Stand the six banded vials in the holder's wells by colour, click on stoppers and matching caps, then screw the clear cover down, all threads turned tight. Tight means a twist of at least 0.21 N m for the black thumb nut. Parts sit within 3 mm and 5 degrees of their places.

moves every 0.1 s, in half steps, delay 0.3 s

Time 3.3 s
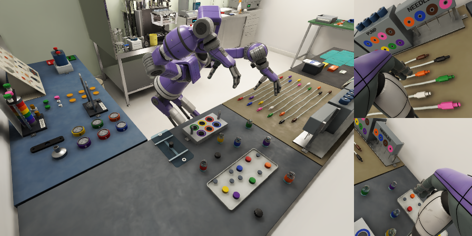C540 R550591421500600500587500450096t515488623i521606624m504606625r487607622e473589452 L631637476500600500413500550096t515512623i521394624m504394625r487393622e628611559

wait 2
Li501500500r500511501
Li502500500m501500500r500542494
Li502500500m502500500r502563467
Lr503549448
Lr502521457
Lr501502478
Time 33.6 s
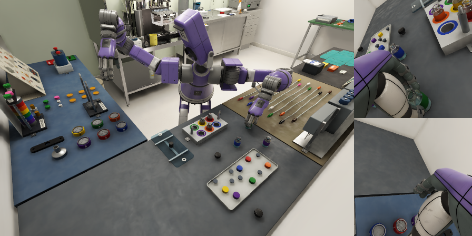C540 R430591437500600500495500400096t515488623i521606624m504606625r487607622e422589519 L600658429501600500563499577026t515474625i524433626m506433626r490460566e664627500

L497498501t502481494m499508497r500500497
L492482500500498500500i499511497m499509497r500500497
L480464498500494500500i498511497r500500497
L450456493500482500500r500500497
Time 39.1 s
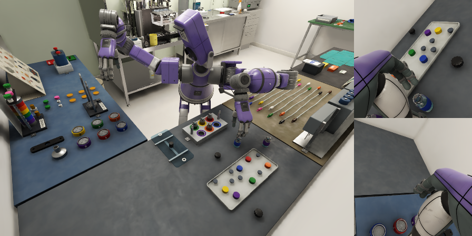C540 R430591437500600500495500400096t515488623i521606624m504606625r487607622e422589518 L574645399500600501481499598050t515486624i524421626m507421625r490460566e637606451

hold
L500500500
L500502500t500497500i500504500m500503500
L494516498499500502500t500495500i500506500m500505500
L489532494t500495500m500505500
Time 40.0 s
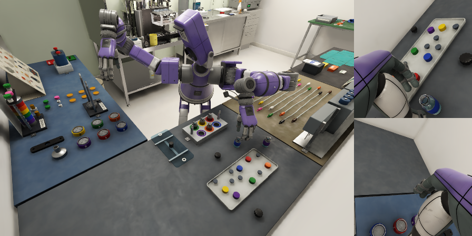C540 R430591437500600500495500400096t515488623i521606624m504606625r487607622e422589518 L576649396500600500482500598040t515481624i524427626m507426625r490460566e641609453

L500518500t500502500r500500501
hold
L500500500
hold
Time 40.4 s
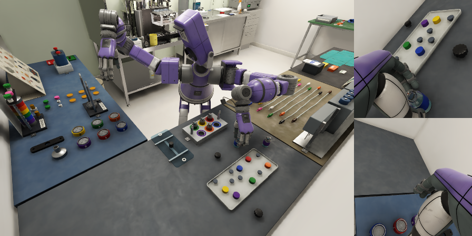C540 R430591437500600500495500400096t515488623i521606624m504606625r487607622e422589518 L575658396500600500482500598037t515479624i524428626m507427625r490460566e640614451

Lt500498500i500503500m500503500
Lt500492500i500506500m500505500
L500498500500498500500t500496500m500505500
Lt500496500i500506500m500505500
Lt500497500m500505500
Lt500498500i500502500m500501500
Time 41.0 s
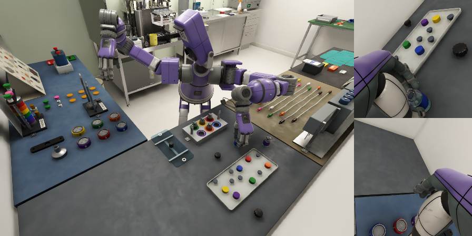C540 R430591437500600500495500400096t515488623i521606624m504606625r487607622e422589518 L575658396500600500482500598029t515475624i524431626m507431625r490460566e640614451

Lt501491497i499504498m499503498r500500498
L499498502t501483495i499507497m499506497r500500497
L496482507t501482495i499508497m499507497r500500497
L488464519i499509498m500508498r500500497e497474503
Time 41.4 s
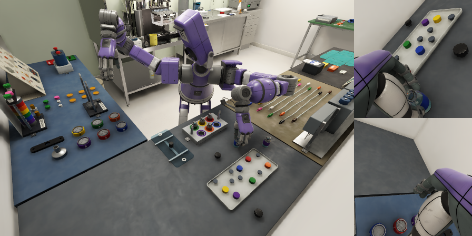C540 R430591437500600500495500400096t515488623i521606624m504606625r487607622e422589518 L575658396500600500481500598026t515475624i524434626m507433626r490460566e640614451

L472460543m500508497r500500497
L456464568i498509498r500500497
L443470587r500500497
L440474592
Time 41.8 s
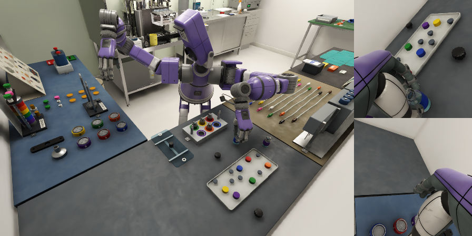C540 R430591436500600500495500400096t515488623i521606624m504606625r487607622e422589518 L573653398500600500481500598022t515472624i524435625m506434625r490460562e640612451

L443482587502502501500r500499497e457460482
L449488576
L463500558
L477510535r500499499
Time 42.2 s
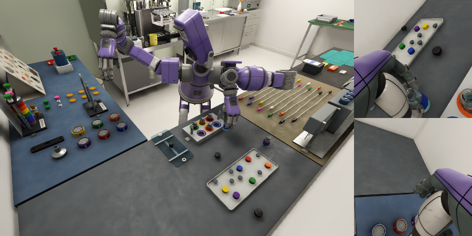C540 R430591437500600500495500400096t515488623i521606624m504606625r487607622e422589518 L562647416500600499481501598022t515472624i524435625m506434625r490460559e634605449

L489510515
hold
Lr500499499
L500500500
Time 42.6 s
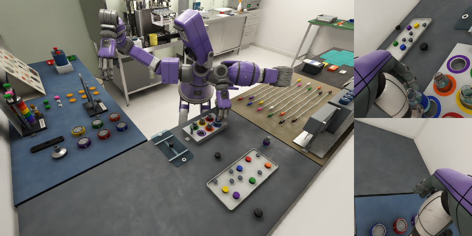C540 R430591437500600500495500400096t515488623i521606624m504606625r487607622e422589518 L555648427500600500482500598022t515472624i524435625m506434625r490458556e627600445

L500502500
L499512502
L497522501
L498528499
L500528500
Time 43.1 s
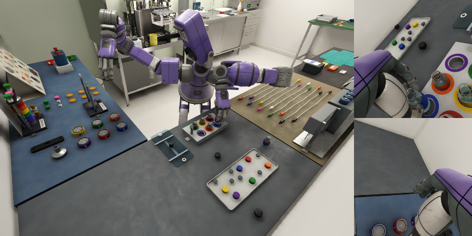C540 R430591437500600500495500400096t515488623i521606624m504606625r487607622e422589518 L555648427500600500482500598022t515472624i524435625m506434625r490457555e626600445

L500526500
L500522500
L500514500
hold
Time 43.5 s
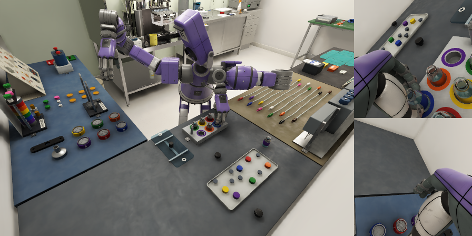C540 R430591437500600500495500400096t515488623i521606624m504606625r487607622e422589518 L555654427500600500482500598022t515472624i524435625m506434625r490457555e626603444

L500500500499500497500
hold
hold
Lt501488497i499507498m500506498
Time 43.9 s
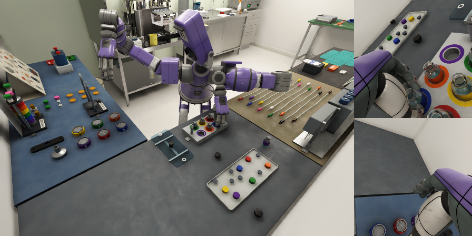C540 R430591437500600500495500400096t515488623i521606624m504606625r487607622e422589518 L555656427500600500482500598022t515472624i524435625m506434625r490457555e625604443

Lt500496499i500502499m500502499
Lt500501500i500499500m500499500
Lt500501500m500499500
Lt500501500i500498500m500498500
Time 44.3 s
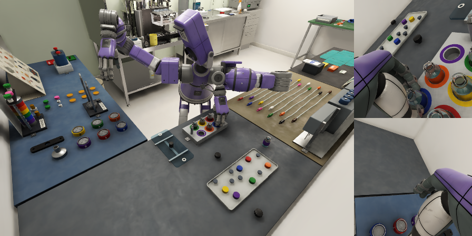C540 R430591437500600500495500400096t515488623i521606624m504606625r487607622e422589518 L555656427501600500482500598023t515473624i524435625m506434625r490457555e625604442

L500496500t500502500i500497500m500498500
L500478500t500506500i500493500m500494500r500501502
L503458499t500511500i500488500m500490500r500501505e508476513
L515436492i500491500m500491500r500503506e525470527
L535428484r500502506e539478537
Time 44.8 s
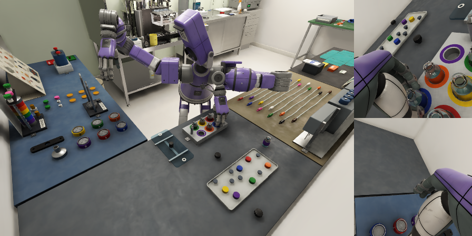C540 R430591437500600500495500400096t515488623i521606624m504606625r487607622e422589518 L555656427501600500482500598028t515475624i524432625m506431625r490457555e625604442

L562448469r500501505e563506545
L587478456r500500504e579530554
L602500450e583544562
L602506448500500500500
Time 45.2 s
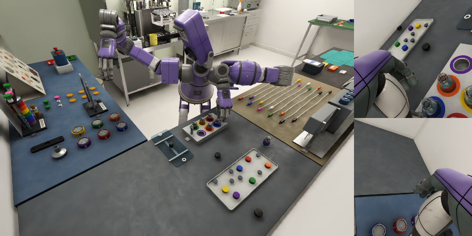C540 R429592437500600500495500400096t515488623i521606624m504606625r487607622e422589518 L558644425501600500482500598049t515485624i524421625m506421625r490460562e629599448

L602510450
L602510448500500500500
L604510449
L602508450
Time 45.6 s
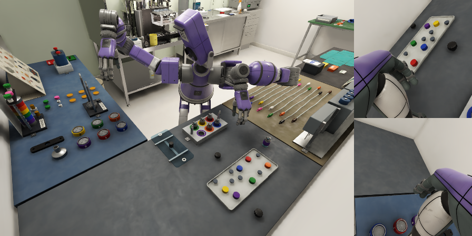C540 R430591437500600500495500400096t515488623i521606624m504606625r487607622e422589518 L578642415500600500482500598050t515486624i524421625m506421625r490460566e645607460

L594508454
L580506460
L560504471e509506519
L542504480e507500517
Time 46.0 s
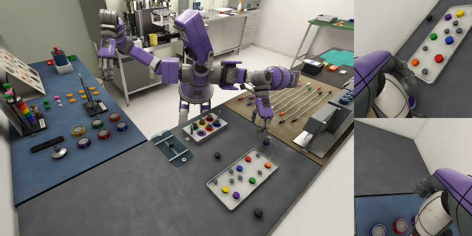C540 R430591437500600500495500400096t515488623i521606624m504606625r487607622e422589518 L599644405500600501482499598050t515486624i524421625m506421625r490460566e655616471

L520502490e504502508
Le501502503
hold
hold
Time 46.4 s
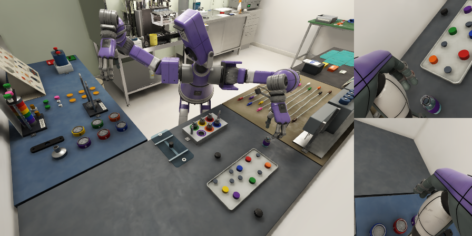C540 R430591437500600500495500400096t515488623i521606624m504606625r487607622e422589518 L613645398500600501482499598050t515486624i524421625m506421625r490460566e657618476

L492514498t500497500i500503500m500502500
L489530496t500495500i500505500m500505500
L487546496i500505500
L490552497499500502500t500496500m500504500
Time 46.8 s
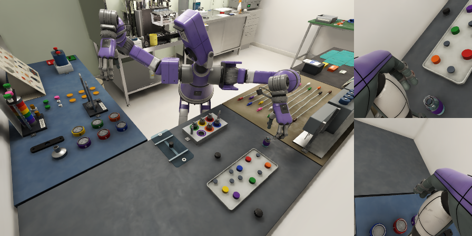C540 R430591437500600500495500400096t515488623i521606624m504606625r487607622e422589518 L613645397500600500482500598050t515486624i524421625m506421625r490460566e657618476

L494546500t501496500i500502500m500501500
L498532499t500500501i500501500m500501500
L500518500t500497500i500503500m500502500
Lt500500501i499500500m500501500
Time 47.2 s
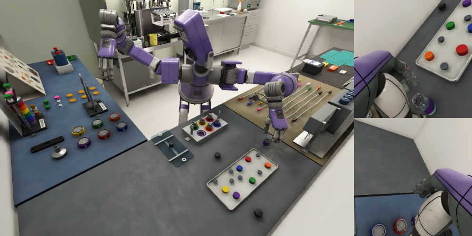C540 R430591437500600500495500400096t515488623i521606624m504606625r487607622e422589518 L611653397500600500482500598040t515481624i524426625m506426625r490460566e657620476

Lt501500500i500499500
Lt500501500
Lt500496500i500503500m500502500
Lt500494500i500505500m500504500
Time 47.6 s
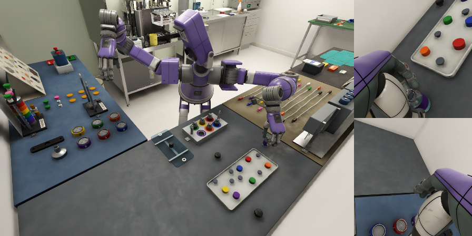C540 R430591437500600500495500400096t515488623i521606624m504606625r487607622e422589518 L611658397499600500482500598036t515479625i523428625m506428625r490460566e658622476

L500500500500498500500i500505500m500504500
Lt500495500i500505500m500504500
L500502500t500495500i500505500m500504500
Lt499500500m500504500
Lt500495498i500502499m500501499
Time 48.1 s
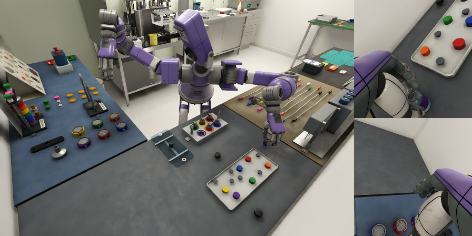C540 R430591437500600500495500400096t515488623i521606624m504606625r487607622e422589518 L611658397499600500482500598028t515474625i524432625m506431625r490460566e658622476

L500498500t501487496i499505498m500503498r500499498
L496478501t502480494i499507497m500506497r500500497
L483458501i499509497m500508497r500500497
L450452507r500500497
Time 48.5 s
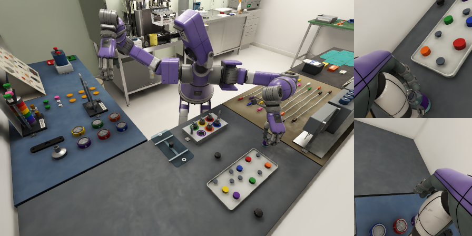C540 R430591437500600500495500400096t515488623i521606624m504606625r487607622e422589518 L611658397499600500482500598025t515474625i524435626m506434625r490460566e658622476

L414458513r500500497e473468452
L390474518r500500497e459460437
L381488519501500498500i498509498r500500497e448462427
L378496520e440466424
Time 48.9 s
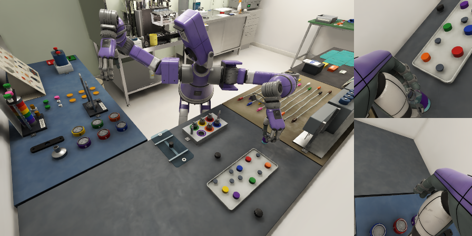C540 R430591437500600500495500400096t515488623i521606624m504606625r487607622e422589518 L606651397499600500481500598022t515471624i524434625m506433625r490460562e656619473

L378494520r500499498e429464425
L376494522
L376494520
L376494520r500499499
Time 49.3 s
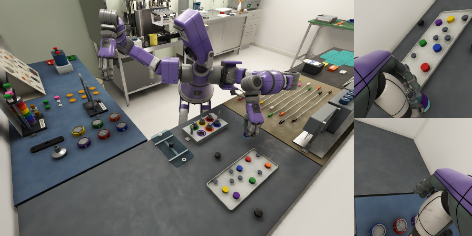C540 R430591437500600500495500400096t515488623i521606624m504606625r487607622e422589518 L582648401500600500482500598022t515471624i524434625m506433625r490460558e646611458

L378494520e397466447
L385496518500502500500
L398500518r500499499
L425508512
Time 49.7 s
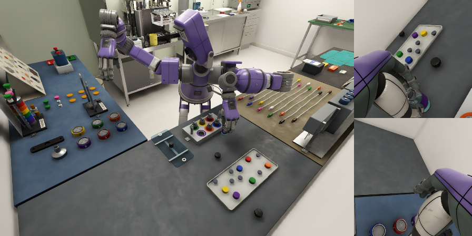C540 R430591437500600500495500400096t515488623i521606624m504606625r487607622e422589518 L556646406500600500481500598022t515471624i524434625m506433625r490458557e626605443

L454516506
L480512502
hold
hold
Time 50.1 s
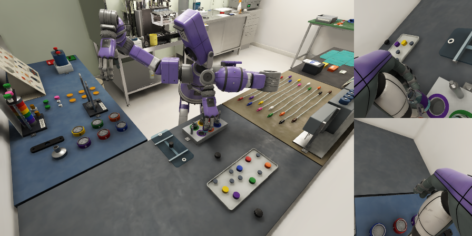C540 R429591437500600500495500400096t515488623i521606624m504606625r487607622e422589518 L534647409501600500482500598022t515471624i524434625m506433625r490457556e605601435

L499512502
L499524504
L499528504
L499526502499500502500
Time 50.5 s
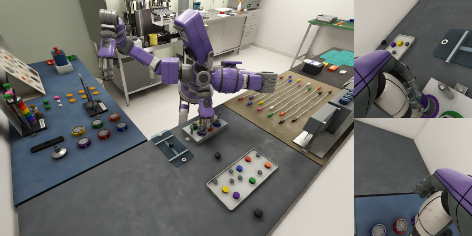C540 R430591437500600500495500400096t515488623i521606624m504606625r487607622e422589518 L533648410500600500482500598022t515471624i524434625m506433625r490457556e604601434

L500524500
L503522499e503506499
L500514500
hold
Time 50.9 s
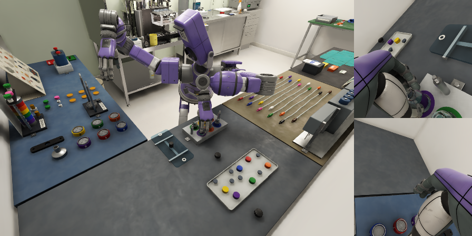C540 R430591437500600500495500400096t515488623i521606624m504606625r487607622e422589518 L532653410500600500482500598022t515471624i524434625m506433625r490457556e604604433

hold
hold
Lt501491498i499505499m500504499
Lt500499500i500500501m500501500
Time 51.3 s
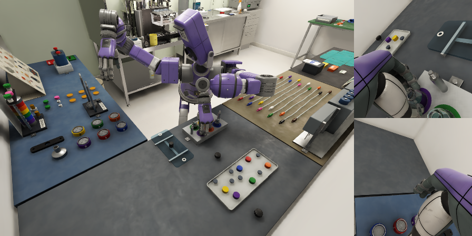C540 R430591437500600500495500400096t515488623i521606624m504606625r487607622e422589518 L532656410499600500482500598022t515471624i524434625m506433624r490457556e604605433

Lt500501500i500499500m500499500
Lt500501500i500498500m500498500
Lt500502500m500498500
L500496500t500502500i500497500m500497500
L500478500t500506500i500495500m500495500r500502504
L503456497m500497500r500501505
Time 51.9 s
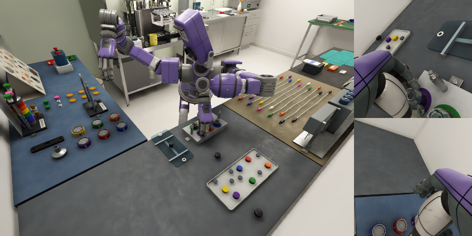C540 R430591437500600500495500400096t515488623i521606624m504606625r487607622e422589518 L532656410500600500482500598026t515473624i524432626m506432625r490457556e604605433

L513434479r500501505
L526430458r500501505
L542458432r500501505e533490515
L555494410r500501504
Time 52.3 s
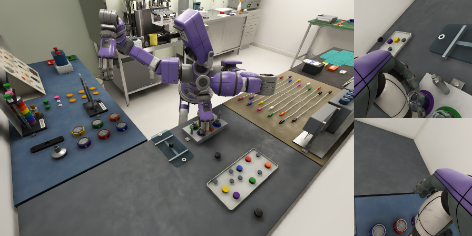C540 R430591437500600500495500400096t515488623i521606624m504606625r487607622e422589518 L533652410500600500482500598036t515478624i524428626m506427625r490458559e604603434

L563514400
L565522399500500500500
L565524399e527526502
L563524398e517526499
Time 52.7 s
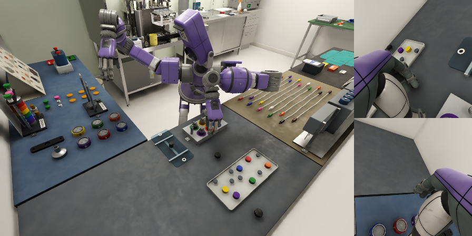C540 R430591437500600500495500400096t515488623i521606624m504606625r487607622e422589518 L540643397500600500482500598037t515479624i524427626m506427625r490460565e611601436

L563522398e508524496
L561524400e498522493
L557522407
L549518419
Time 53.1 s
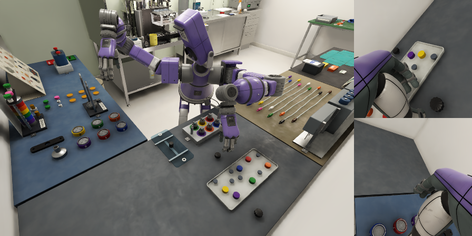C540 R430591437500600500495500400096t515488623i521606624m504606625r487607622e422589519 L554647376500600501482499598037t515479624i524427626m506427625r490460566e616607437

L539516435
L526510458
L513506479
hold
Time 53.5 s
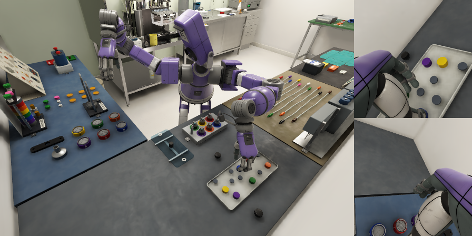C540 R430591437500600500495500400096t515488623i521606624m504606625r487607622e422589518 L566652356500600501482499598037t515479624i524427626m506427625r490460566e614612435

L498500499
hold
L498504499t500497500i500504499m500502500
L492518498t500495500i500506499m500504500
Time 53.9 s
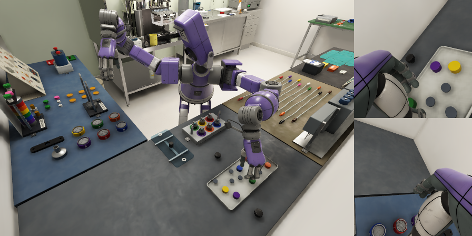C540 R430591437500600500495500400096t515488623i521606624m504606625r487607622e422589518 L570653351500600501482499598037t515479624i524427626m506427625r490460566e613614434

L485536495499502497500i500505500
L485546495t499500500i500499500m500499500
L490544497500500500500t500495499i500502500m500502500r500500499
L496532501t500499500i500501500m500502500r500500501
